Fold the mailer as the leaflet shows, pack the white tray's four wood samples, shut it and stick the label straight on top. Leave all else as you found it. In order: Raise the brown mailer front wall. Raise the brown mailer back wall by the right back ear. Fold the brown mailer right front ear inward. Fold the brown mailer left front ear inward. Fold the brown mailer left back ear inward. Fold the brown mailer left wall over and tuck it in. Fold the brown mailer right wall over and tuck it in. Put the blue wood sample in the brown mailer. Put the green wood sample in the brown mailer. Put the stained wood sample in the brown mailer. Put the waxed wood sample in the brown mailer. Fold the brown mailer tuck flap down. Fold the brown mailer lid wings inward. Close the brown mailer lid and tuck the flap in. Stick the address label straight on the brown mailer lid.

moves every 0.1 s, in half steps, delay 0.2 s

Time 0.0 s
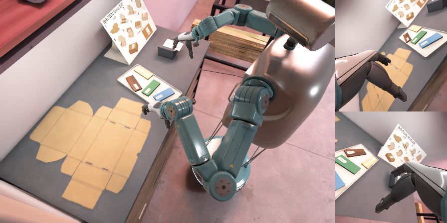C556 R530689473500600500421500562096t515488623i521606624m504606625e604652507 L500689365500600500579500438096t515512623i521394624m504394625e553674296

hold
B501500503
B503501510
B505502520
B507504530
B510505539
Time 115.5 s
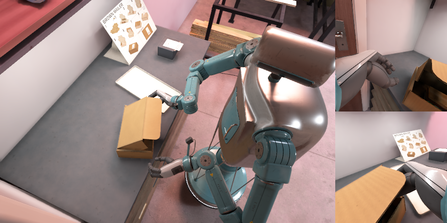C556 R487711399421558480469491595000t517540622i522554625m504552623e554701452 L498710325436560547564508577022t515472624i521435625m504435625e581702260

L449416510496536484500t500514500i500486500m500486500e434428475
L456420531496536484500i500491500m500491500e427448500
L464428552498536487500e420472525
L475444574498536487500e414490546
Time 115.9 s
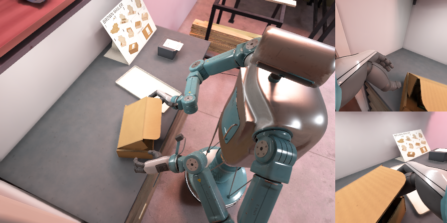C556 R487711399421558480469491595000t517540622i522554625m504552623e554701452 L487693325455567559581503558050t515485624i521421625m504420625e568688253

L483460589498536487500e414496561
Rt494524488i497473484m501500500 L493474598496536486500
L500488602496534486500
L504500603498534487500
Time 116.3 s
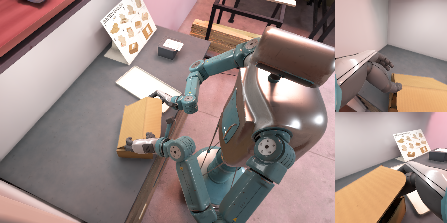C556 R487711399421558480469491595000t517540622i522554625m504552623e554701452 L483682342479572566594495535055t515488624i521419625m504418625e551684262

L508512602498534487500
L509524600498534487500
L509536590498532487500
L504544557498522491500
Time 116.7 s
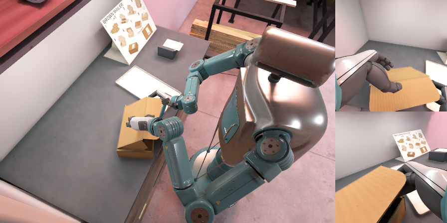C556 R487711399421558480469491595000t516540622i521554625m505552623e554701452 L485683364504575566598486510055t515488624i521419625m504418625e537684278

L502542523
L501526502500502500500
Ri497472484m500501501 L501510498
hold
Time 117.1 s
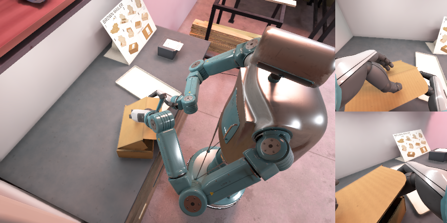C556 R487711399421558480469491595000t516540622i521554625m505552623e554701451 L487692374517575564598480497055t515488624i521419625m504418625e534687287

hold
Rt497517492i498480490m500495496
Rt498506498i499493497m500498499
Rt500499500i500501500m500501500
Rt500499500i500501500m500503501
Rt499499500i500502500m500504501
Rt499498500i500502500m500504501
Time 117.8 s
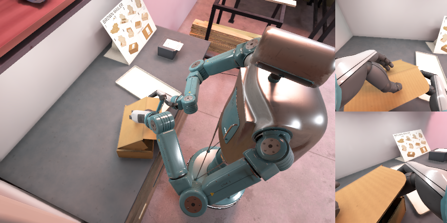C556 R487711399421559480469491595000t517539623i521555625m505552623e554701452 L487692374517575564598480497055t515488624i521419625m504418625e534688286

Rt499494500i500506500m500507501
Rt499491501i500509500m500509501
Rt499493501i500507500
hold
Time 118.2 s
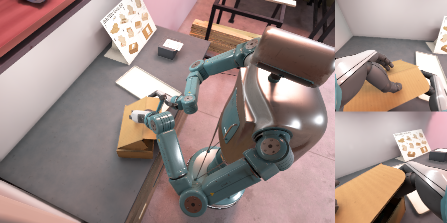C556 R487712399422559479468491594007t516536623i521559625m505558625e554701452 L487692374517575564598480497055t515488624i521419625m504418625e534688286

hold
hold
R502498499t500499500m499501500
R520498497e514514496
R537496496e526528491
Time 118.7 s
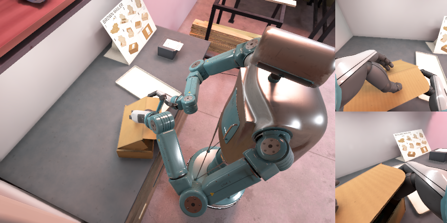C556 R487712399422559479468491594021t515529624i521566625m505565625e554701452 L487692374517575564598480497055t515488624i521419625m504418625e534688286

R545496494e532532490
R545496503e535532493
R535496539e552532521
R523498578t500501500i500498500m500497500e569532549
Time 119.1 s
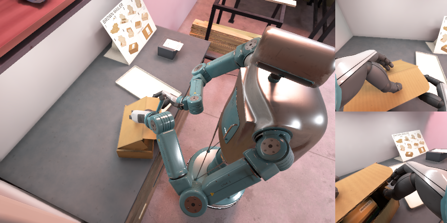C556 R495711398422559479468491594022t515528624i521566625m504565625e559706450 L487692374517575564598480497055t515488624i521419625m504418625e534688286

R508498590501496498500t500504500i500495500m500495500e572522562
R489498580503488497500e553502567
R463498562506478493500e523478571
R442500544509470492500t500501500e500462566
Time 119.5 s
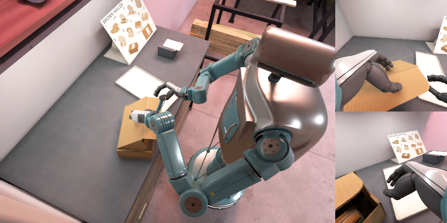C556 R499711413424560477466492594017t515531624i521563625m504562625e572712459 L487692374517575564598481497055t515488624i521419625m504418625e534687286

R428502527509468492500t500507498i499495498m501497499e485458554
R422504517509466492500t500499500i499500500m501500500e476458539 Lm501501501
R421508506509466490500t500503499i500497499m500498499e471460527
R421510498507466490500t501507498i500495499m500497499e465462513
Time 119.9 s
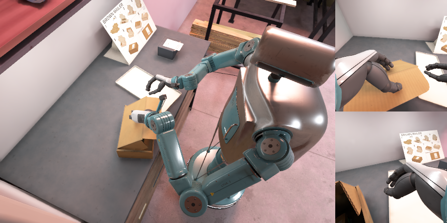C556 R486711421433566466446489583009t515535623i521558624m504559625e573706472 L487692374517575564598481497055t515488624i521419625m504418625e534687286

R423512486507466490500t501511497i500492498m500496499e460466503 Lm500501500
R425512478509466492500t499496502i500503501m500502501e454468493
R428512469509464492500t499493503
R431514464507464490500 Lm499500499
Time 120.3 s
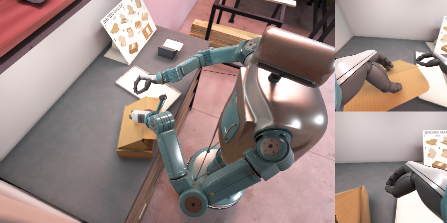C556 R470713420448573455426489566000t516541621i521554623m504556624e566698476 L487692374516575564598481497055t515489624i521419625m505418626e534687286

R436514455507466490500
R440514447509466490500
R449514439509466490500 L499506502502500509500m499501500
R457514433509466490500 L499512502501500519500
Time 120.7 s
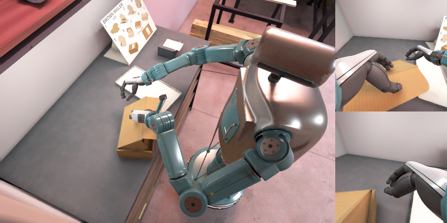C556 R457716412466579448411491545011t515534624i521560625m504560625e555691471 L487692374517575564598481497056t515489624i521419625m504418625e534688286

R467514428509466492500 L498514499500500523500
R477512427509466492500 L496516501500500521500
R496510428509466492500e466464444 L494516500501498517500t499499500
R511506434509468492500e475468457 L492516500500498515500m501500500
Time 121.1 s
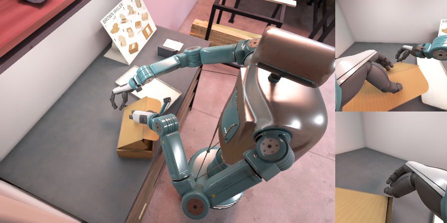C556 R449720397485584447402496521011t515534625i521560625m504560625e544684458 L486694374507576564600493497056t516490624i521419625m504419625e536690285

R512502460506480495500 L485520500500500508500t499497500
R506502485 L479524502
L474524503500500494500
Rt500497500 L475524501499500487500t498495501
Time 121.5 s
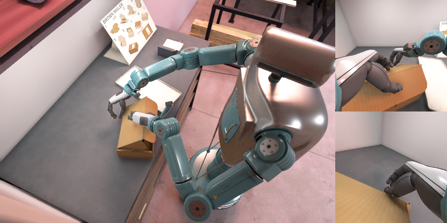C556 R451720387498586450400499502009t515536624i521560625m504560625e538678449 L484698375501576564600501497057t516491624i521419625m504419625e539693284

Rt500496500 L481518501501498490500
Rt500495501 Lt499495500i500501500
Rt500494501 Lt500489500i500504500m499501500
Rt500493501 L496504499t501480498i500510499m499504499
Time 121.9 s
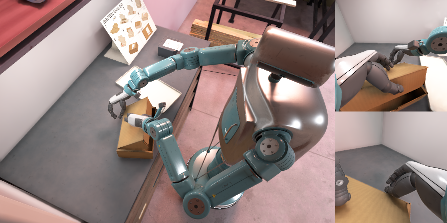C556 R451720386498586450400499502008t515537623i521560625m504560625e538678449 L480701375505576565600495497061t515495625i521419625m505418625e538692285

Rt500493501 L496506499499500502500t501471496i499514498m500507499
Rt500492502 L502514499499500510500t501475497i499510499e509504490
L511524499499498518500t500485498m499509499
Rt499492502 L515530500500498523500t499493500i500499501m499508500
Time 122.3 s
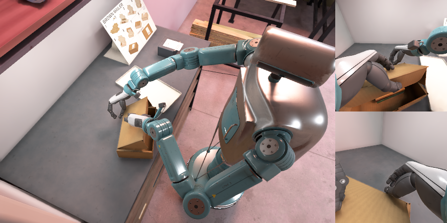C556 R451720387498586450400499502009t516536623i521560625m504560625e538678449 L480701375504576565600497497044t516483624i521430624m505419625e538693285

L516532501500500523500t499498500i501496501m499506500
L517532499501500519500t499500500i501495501
Rt499493501 L517532499500500515500t499500500i500495500m499504500
L517534499499500510500t499500500m499504500
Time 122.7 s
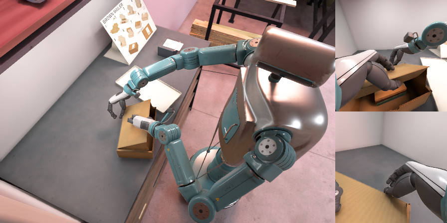C556 R451720386499586450400499502011t515533624i521560625m504560625e538677449 L483705375490576565599515498042t516482624i521430625m505420625e544697282

L516532501t500498500i500497500
L514524502495498488500t501500500i500495501m499502500
L510512503491498474500t501504500i500490501m499498500
Rt500495501 L507504504487500467500t501506500i500487500m499496500
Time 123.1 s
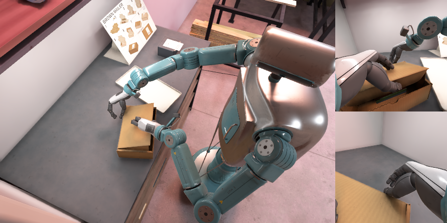C556 R451720386498586450400499502012t515532625i521560625m504560625e538677449 L486710374484575565597523498053t514488625i521425625m505416625e550702280

L505504504485500465500t501504500i500490500m498497500
L505510506482500470500t501502500
Rt500497501 L505516506478500475500i500498500m498499500
L503522503476500476500
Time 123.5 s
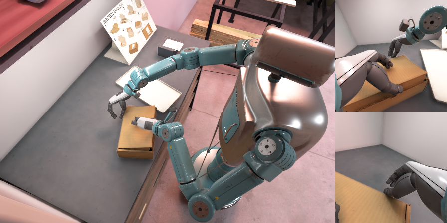C556 R451720386499586450400499502014t515531625i521560625m504560625e538677449 L488711375499582557600502497069t515495624i521412626m505410625e544698284

L501522502477502479500m498501500
Rt499499500 L499516502485502487500
Rt499500499 L502510501491500493500m498502501
Lm498502501
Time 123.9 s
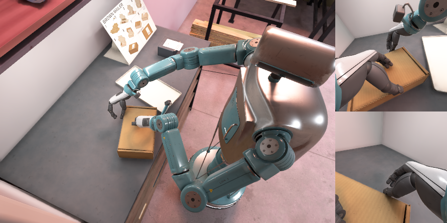C556 R451720386499586450400499502015t516530625i521560625m504560625e538678449 L489714375512589544599489497071t515496624i521411626m505409625e537694290

Rt499500499 Lm498503501
R501498504502500501500t499497500i500504500m500503500 L501508496499502496500t500497500i500502500m499504501
R512472524507504506500t498494500i500506500m500505500 L499496496498514499500t500492500i500508500m499509501e493486488
R526446547509510513500t498493500 L494480492494526505500t500488500i500511500m499512501
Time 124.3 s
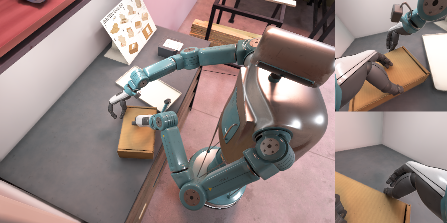C556 R451720386499586450400500502013t516532624i521560625m504560625e538678449 L489714376512590542599488497071t515496624i521411626m505409625e536693292

R541444568510512515500t499495500 L487470488495534511500t500489500i500511500m500512500
R548460580512510516500t501500500m500501500 L480470482495534511500t500490500i500512500m500512500
R553474584513510514500t501502500 L475478478495534511500t500490500i500512500m500513500
R555482584513510514500e555498584 L472484475494534513500t500491500i500513500m500513500
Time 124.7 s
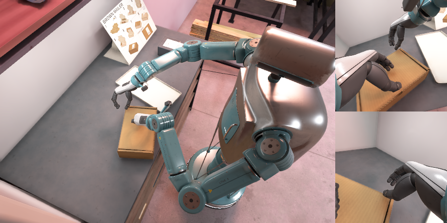C556 R457711398487589456401490508024t514526624i521565625m504565625e542677462 L487710373515592536597493478047t515484624i521423626m504422626e534689288

R559488586512510516500e562498580 L472490473494536513500t500490500i500506500m500512500
R559490586512510516500e566498575 L472492473495536511500t500490500i500506500m500506500
R559494584513510514500 L472494475495534511500t500497499i500504499m500502499
R559496584513510514500 L470496473494534513500t501488496i500512497m500505498
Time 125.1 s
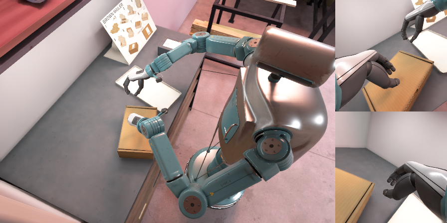C556 R468707416473590466404477514023t515528624i521566625m504565625e554677480 L481707367515595528589500454022t515473625i521436626m504438626e533684284

R561498584513510514500 L472498473494536513500t500497500i500502500m500501500
R562500582513510514500 L472500473494536513500t500494499i500503499m500502499
R562500582512510516500 L472502473494534513500t499505502i500496502m500499501
R562502582512510516500 L472502473494534513500t500502501i500497501
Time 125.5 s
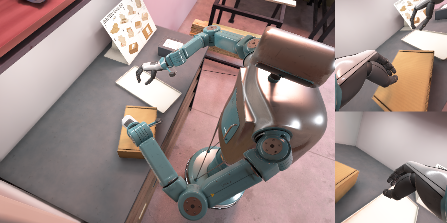C556 R481706435461589477408465519023t515528624i521566625m504565625e570676494 L475706361513597521573505432008t516465623i521443625m504441625e532681283

R562502582513512514500e586462539 L474502474494536513500
R562504580513512514500e584452535 L474502474494536513500
R562506580512510516500 L472504473494534513500
R562508580512510516500 L472504473494534513500
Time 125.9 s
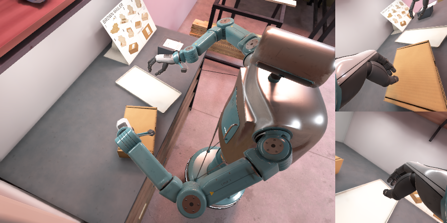C556 R494706453449585489415452523023t515528624i521566625m504565625e589671504 L469706355508599514553508416012t515467624i521440626m504440626e531678284

R562508580513510514500 L474504474494536513500
R562508580513512514500 L474504474492534512500
R562508580512512516500 L484504485496520507500
R562510580512510516500
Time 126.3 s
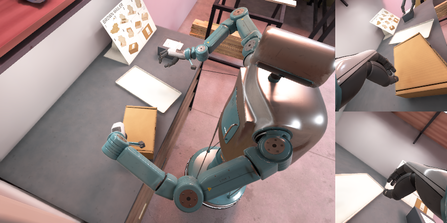C556 R507707471439580500423441524023t515528624i521566625m504565625e605659509 L463707349502600509529508405012t515467624i521440626m504440626e528675287

R562512580512510516500
R562512580512510516500
R560514580512510516500
R560516580512512516500
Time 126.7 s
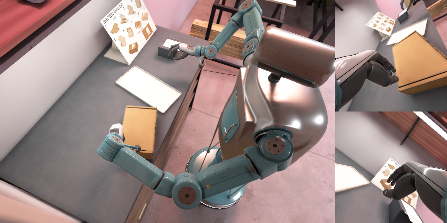C556 R520709489431571512432430524023t515528624i521566625m504565625e615647509 L462707348501600508523507403012t515467624i521440626m504440626e526674290

R560520580512512516500
R558526579513510514500
R549538576513510514500
R538544571511512513500
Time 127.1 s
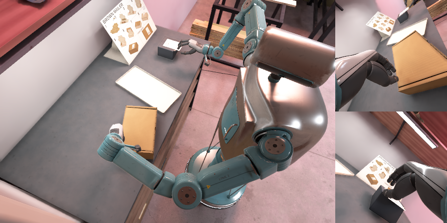C556 R533712507424561524443421522023t515528624i521566625m504565625e617643508 L462707348501600508523507403012t515467624i521440626m504440626e526674290

R521532543507508510500
R508512515
hold
hold
